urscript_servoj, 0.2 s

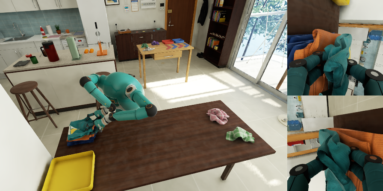R joints 158 4 -113 94 91 -106 -27, 471 29 98, 67 -63 -40, -29 27 -92, 5, tips 0 -10 145, 12 13 145, -12 13 145. L joints 100 92 -76 135 -156 26 71, 545 115 96, 67 -62 -41, 30 -28 91, 7, tips 0 14 145, 12 -11 145, -12 -9 145. Torso joints 312. Base. Camera 929 938 959, -67 -47 -58, -55 83 -5
servoj([2.7546, 0.0757, -1.9661, 1.6455, 1.5950, -1.8461, -0.4680]) # right
rq_move(244) # right
set_thumb([0.000, -0.010, 0.145]) # right
set_index([0.012, 0.013, 0.145]) # right
set_middle([-0.012, 0.013, 0.145]) # right
servoj([1.7530, 1.6046, -1.3307, 2.3588, -2.7203, 0.4476, 1.2461]) # left
rq_move(240) # left
set_thumb([0.000, 0.014, 0.145]) # left
set_index([0.012, -0.011, 0.145]) # left
set_middle([-0.012, -0.009, 0.145]) # left
set_torso([0.312])
set_base([0.000, 0.000, 0.0000])

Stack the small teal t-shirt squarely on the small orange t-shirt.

servoj([2.7547, 0.0719, -1.9644, 1.6408, 1.5959, -1.8478, -0.4695]) # right
rq_move(255) # right
set_thumb([0.000, 0.000, 0.140]) # right
set_index([0.012, 0.005, 0.143]) # right
set_middle([-0.012, 0.006, 0.142]) # right
servoj([1.7501, 1.6102, -1.3300, 2.3600, -2.7223, 0.4426, 1.2469]) # left
rq_move(255) # left
set_thumb([0.000, 0.004, 0.140]) # left
set_index([0.012, -0.005, 0.143]) # left
set_middle([-0.012, -0.002, 0.142]) # left
set_base([0.000, 0.000, 0.0002])
